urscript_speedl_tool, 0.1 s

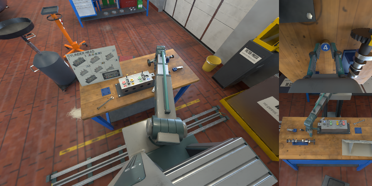R 181 745 733, 0 100 0, -35 0 94, 32. Base. Head -20 60. Camera 777, 0 87 50, 100 0 0

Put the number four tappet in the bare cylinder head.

speedl(in_tool([0.006, -0.008, -0.088, 0.00, 0.00, 0.00]), a=5)
rq_move(195)
set_base([0.000, 0.000, 0.00])
set_head([0.00, 0.00])
